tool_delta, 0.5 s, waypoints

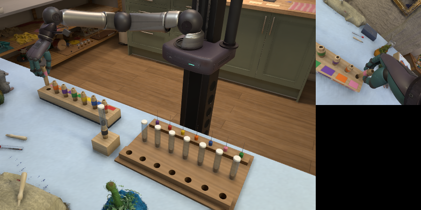R -478 540 975, -1 100 0, -51 -1 -86, 14, tips 15 30 124, 24 59 125, 7 59 125, -10 43 56, -22 42 51. Base. Camera 666, 1 58 81, 100 -1 0

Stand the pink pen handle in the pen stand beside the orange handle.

R500500510500500500486t502517494i497491497m499491496r500500500l500500500 B500500500
